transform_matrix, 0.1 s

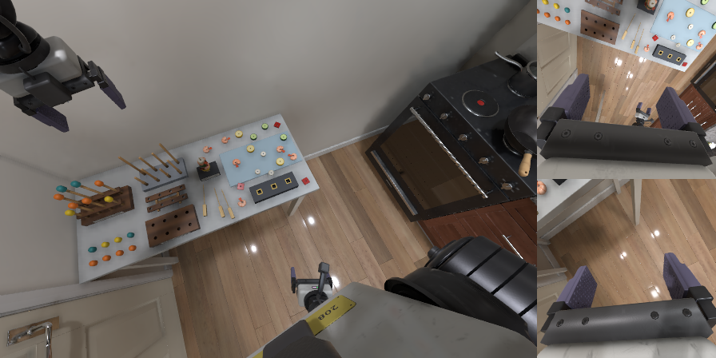R 88 -114 203, 50 -29 -82, -50 -86 0, 94. L 592 133 636, 0 0 -100, 0 -100 0, 94. Base. Head -30 69. Camera 208 -28 925, 31 -18 -93, -50 -86 0
right matrix: 0.707 -0.502 0.497 0.088 -0.412 -0.865 -0.288 -0.114 0.575 -0.001 -0.818 0.203; gripper: 0.094
left matrix: 1.000 0.000 0.001 0.592 0.000 -1.000 -0.001 0.133 0.001 0.001 -1.000 0.636; gripper: 0.094
base: 0.000 0.000 0.000
head: -0.526 1.200

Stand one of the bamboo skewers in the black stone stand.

right matrix: 0.708 -0.502 0.497 0.089 -0.413 -0.865 -0.287 -0.114 0.574 -0.002 -0.819 0.203
left matrix: 1.000 0.000 0.000 0.593 0.000 -1.000 0.000 0.133 0.000 0.000 -1.000 0.637
base: 0.055 -0.008 0.070
